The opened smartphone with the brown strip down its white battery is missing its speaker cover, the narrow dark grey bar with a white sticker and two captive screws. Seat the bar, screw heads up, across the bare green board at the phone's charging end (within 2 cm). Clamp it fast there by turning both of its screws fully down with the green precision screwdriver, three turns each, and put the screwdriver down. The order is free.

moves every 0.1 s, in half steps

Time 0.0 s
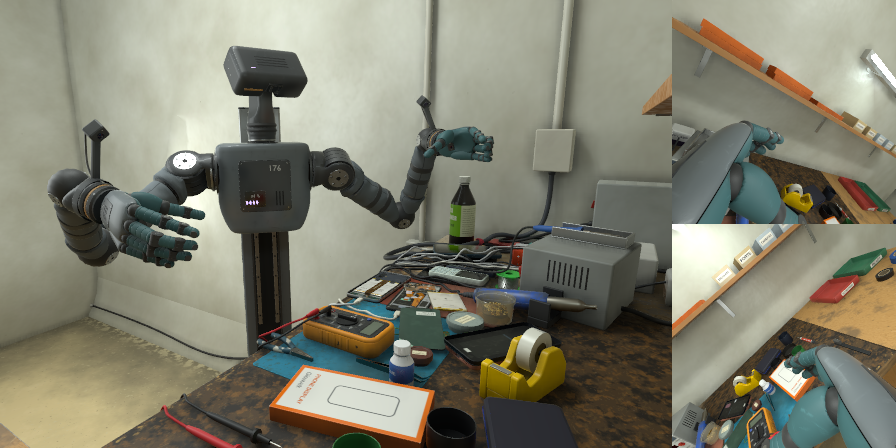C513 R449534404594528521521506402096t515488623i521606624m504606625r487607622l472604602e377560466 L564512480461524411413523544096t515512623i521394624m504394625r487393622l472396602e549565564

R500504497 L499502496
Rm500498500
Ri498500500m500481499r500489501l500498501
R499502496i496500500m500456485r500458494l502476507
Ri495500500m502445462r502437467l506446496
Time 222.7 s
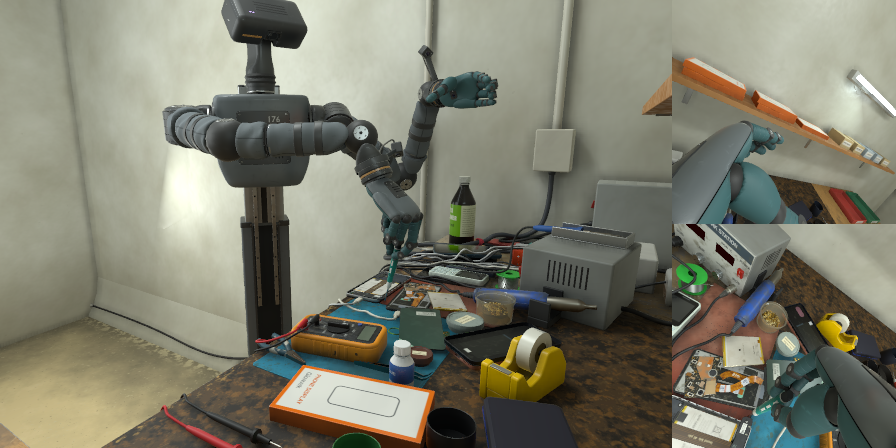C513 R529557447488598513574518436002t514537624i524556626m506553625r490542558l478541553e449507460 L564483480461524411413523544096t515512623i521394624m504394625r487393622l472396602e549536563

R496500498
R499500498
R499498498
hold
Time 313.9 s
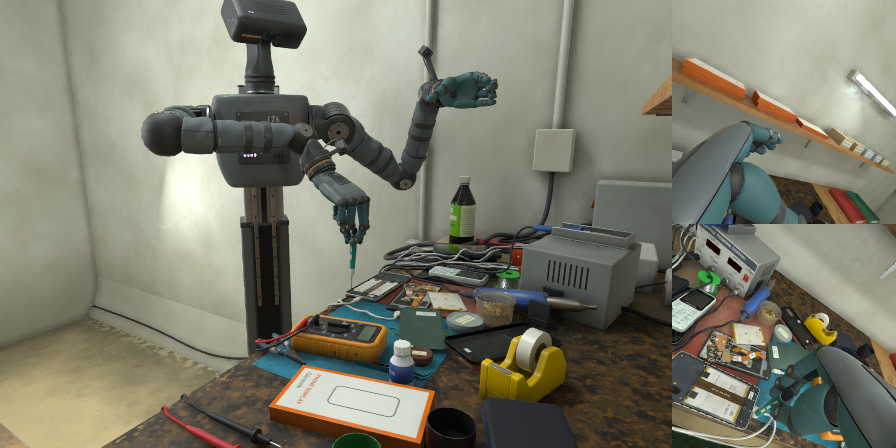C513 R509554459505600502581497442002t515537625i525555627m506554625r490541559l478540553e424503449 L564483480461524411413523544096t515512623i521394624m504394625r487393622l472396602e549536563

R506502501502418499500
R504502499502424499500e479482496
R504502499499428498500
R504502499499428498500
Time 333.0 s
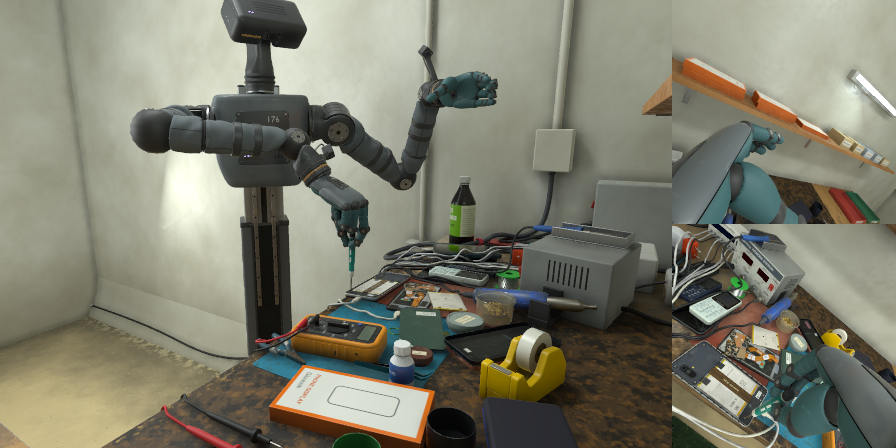C513 R508556460506600503585496448002t515537624i525555626m506553625r490542559l478540554e420502448 L564483480461524411413523544096t515512623i521394624m504394625r487393622l472396602e549536563

R496504498501568502500
R496504498501566502500
R496504498501566502500e557526519
R494504499501568502500
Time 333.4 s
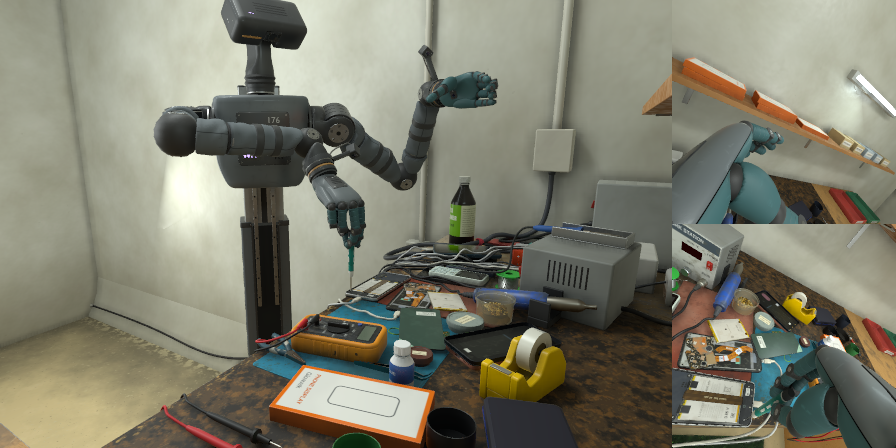C513 R508556460507600500550496414002t515537624i525555626m506553625r490542559l478540554e430505451 L564483480461524411413523544096t515512623i521394624m504394625r487393622l472396602e549536563

R496504501501568502500
R496504501500562503500
R498504501498538501500e543496520
R499504498500514500500
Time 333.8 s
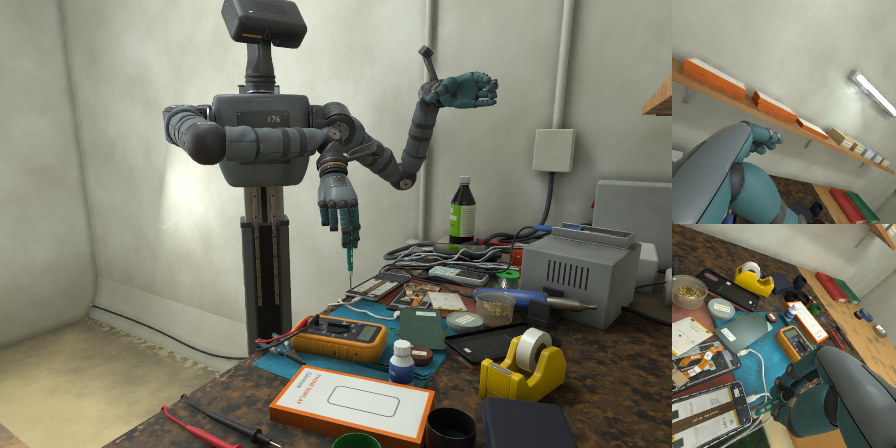C513 R507556460506600497511496401002t515537624i525555626m506553625r490542559l478540554e441507455 L564483480461524411413523544096t515512623i521394624m504394625r487393622l472396602e549536563

R498504497
hold
R499502498
R499496498
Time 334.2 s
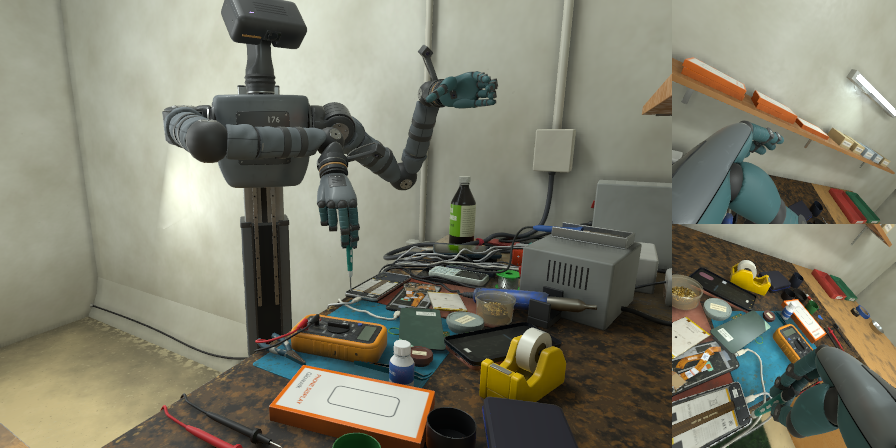C513 R507555460506600497509497400002t515537624i525555626m506553625r490542559l478540554e441507455 L564483480461524411413523544096t515512623i521394624m504394625r487393622l472396602e549536563

R500488497500492500500
R502490496500462500500
R502496493500430500500
R501500492500416500500
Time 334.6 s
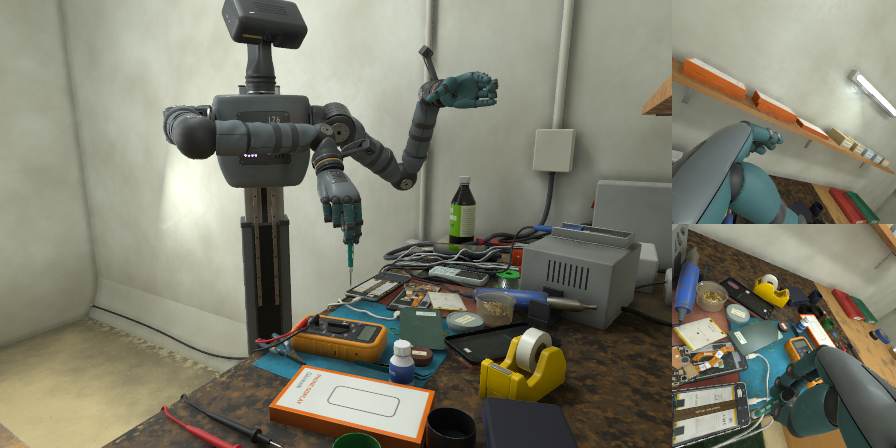C513 R508553460506600499536497407002t515537624i525556626m506553625r490542559l478540554e435505452 L564483480461524411413523544096t515512623i521394624m504394625r487393622l472396602e549536563

R502502493502414499500e433488478
R505502496502412499500t500506498
R504502499500412500500
R503502498500418500500
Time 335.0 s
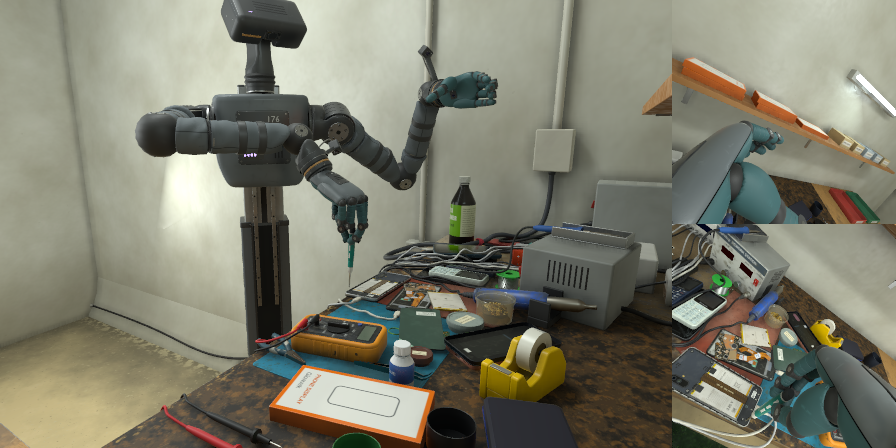C513 R508553460505600503586497448002t515537624i525555626m506553625r490542559l478540554e420504448 L564483480461524411413523544096t515512623i521394624m504394625r487393622l472396602e549536564

R505502496500424500500e479478496
R505502496502428499500
R503502498500430500500
R502502499500432500500
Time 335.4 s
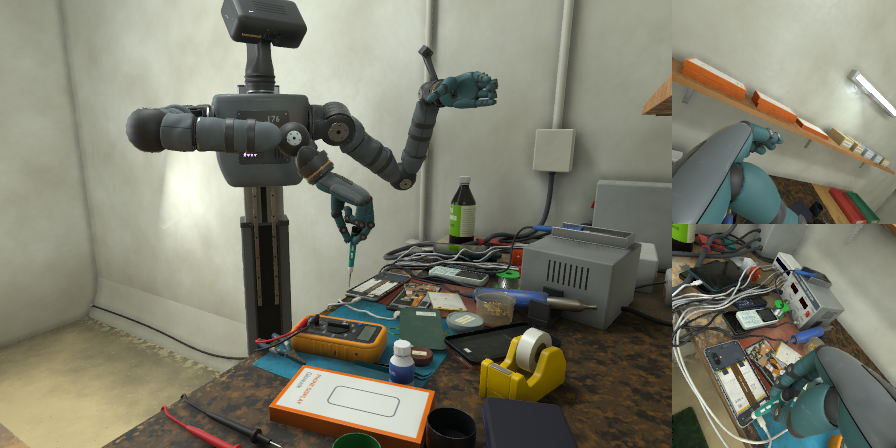C513 R509553460502600505600497501002t515537624i525555626m506553625r490542559l478540554e418502448 L564483480461524411413523544096t515512623i521394624m504394625r487393622l472396602e549536564

R503504500500428500500
R503506500502426499500
R501504502500446497500
R500502500500476497500
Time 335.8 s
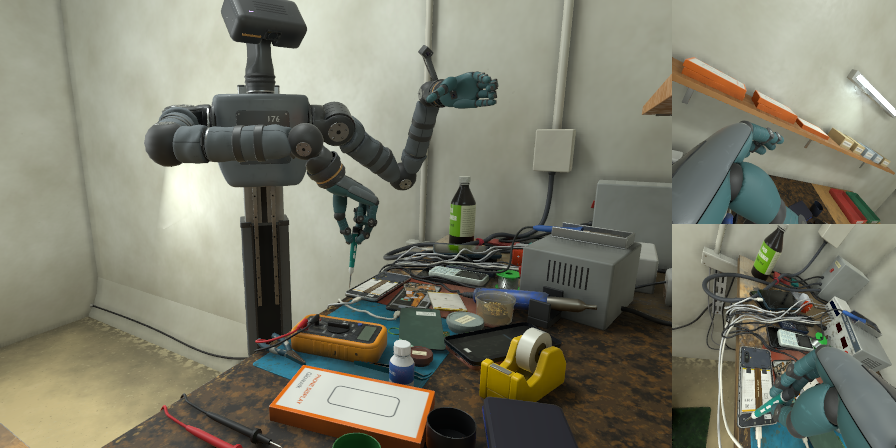C513 R510554461500600507588497547002t515537624i525555626m506553625r490542559l478540554e425508450 L564483480461524411413523544096t515512623i521394624m504394625r487393622l472396602e549536564

Rt499504499m501498499
hold
Rl501500501
Rr500499501
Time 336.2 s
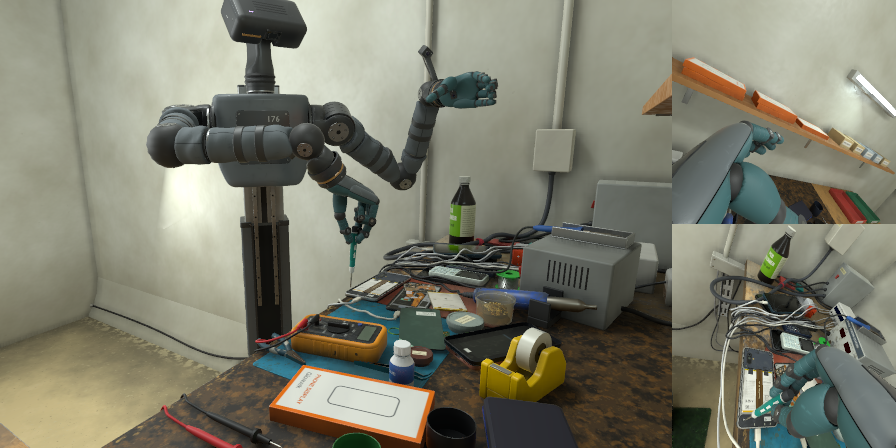C513 R510554461500600507587496549003t514537624i525555626m507553625r490542559l478540554e425508450 L564483480461524411413523544096t515512623i521394624m504394625r487393622l472396602e549536564

Rt500505498
R501504494
hold
R499504496
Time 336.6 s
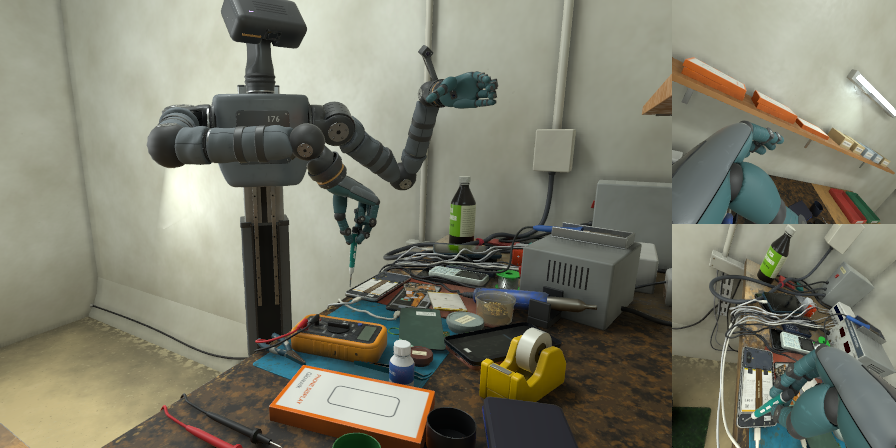C513 R510554461500600507587496549003t514537624i525555626m507553625r490541560l479540555e426509450 L564483480461524411413523544096t515512623i521394624m504394625r487393622l472396602e549536564

hold
hold
R501504502
R504508505
hold
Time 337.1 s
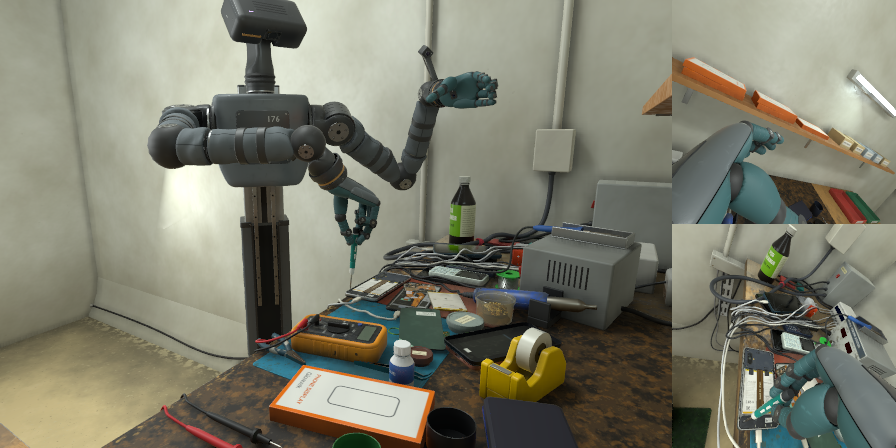C513 R510555462500600507587496549003t514537624i525555626m507553625r490541560l479540555e426509450 L564483480461524411413523544096t515512623i521394624m504394625r487393622l472396602e549536564

hold
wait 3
R500500497
hold
R499502498500498500500
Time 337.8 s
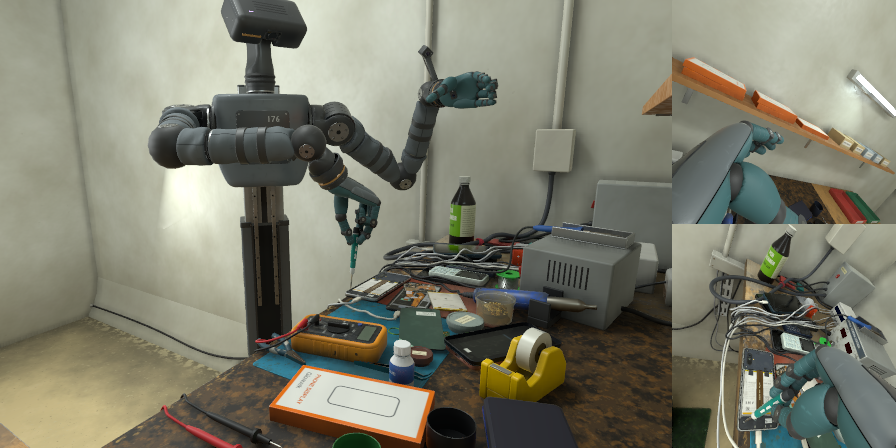C513 R510554462500600507587496549003t514537624i525555626m507553625r490541560l479540555e426509450 L564483480461524411413523544096t515512623i521394624m504394625r487393622l472396602e549536564

hold
R499502496500500500500
Rt501505499
R502502496
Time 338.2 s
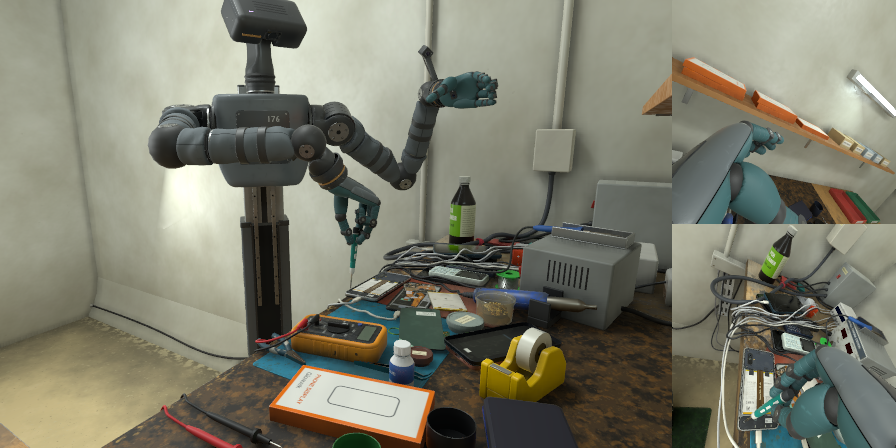C513 R510554462500600507587497549003t515537624i525555626m507553625r490541560l479540555e426509450 L564483480461524411413523544096t515512623i521394624m504394625r487393622l472396602e549536564

hold
R500506497
R499508496
R499508496
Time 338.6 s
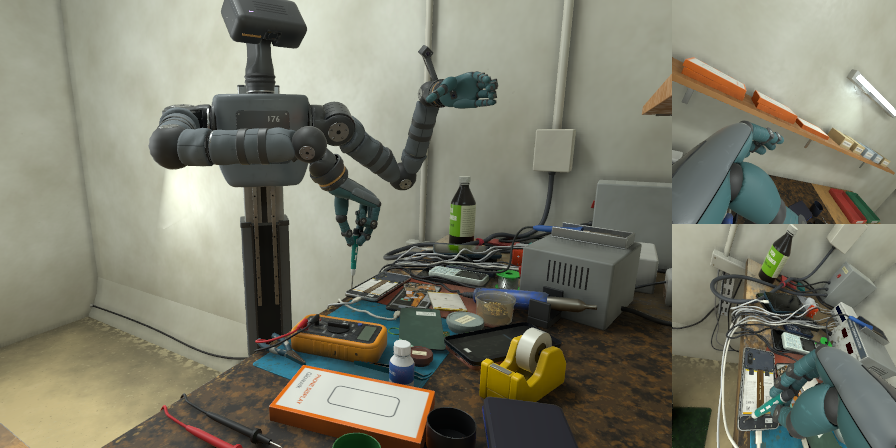C513 R511555462500600507587497549003t515537624i525555626m507553625r490541560l479540555e426509450 L564483480461524411413523544096t515512623i521394624m504394625r487393622l472396602e549536564

R499508496
R500506497
hold
hold
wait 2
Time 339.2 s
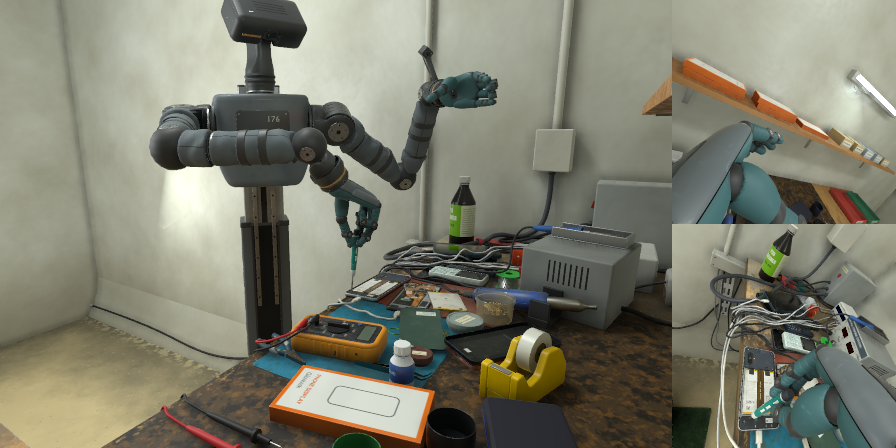C513 R511556462500600507587497549003t515537624i525555626m507553625r490541560l479540555e426510450 L564483480461524411413523544096t515512623i521394624m504394625r487393622l472396602e549536564

R499498496
R499494496
R500492497
R499494498
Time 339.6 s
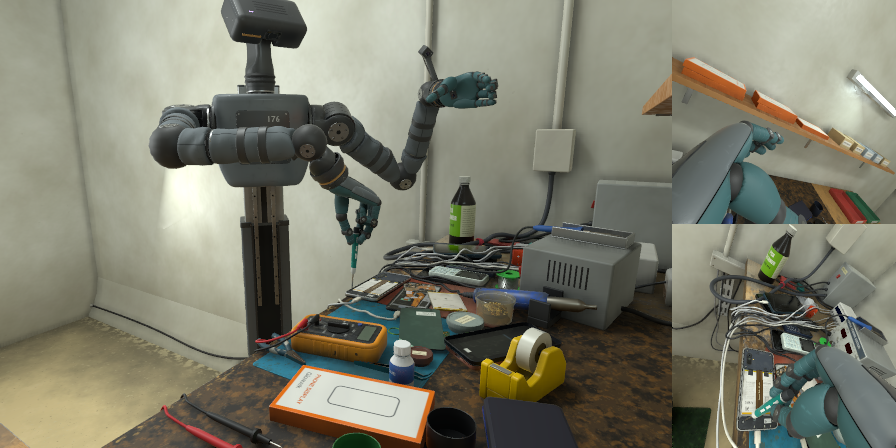C513 R511554462500600506587497549003t515537624i525555626m507553625r490541560l479540555e426509450 L564483480461524411413523544096t515512623i521394624m504394625r487393622l472396602e549536564

hold
R499500496
hold
hold
R499506496
